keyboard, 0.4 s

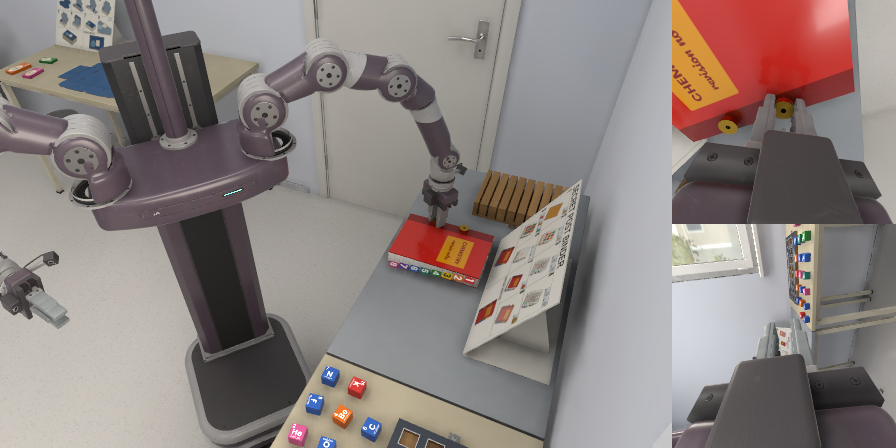R -607 796 642, 84 19 -51, -22 98 0, 17. L 248 958 1089, 0 100 0, -52 0 85, 23. Base. Camera 1016, -3 66 75, 100 5 0

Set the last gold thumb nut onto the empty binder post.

L> q12 z13
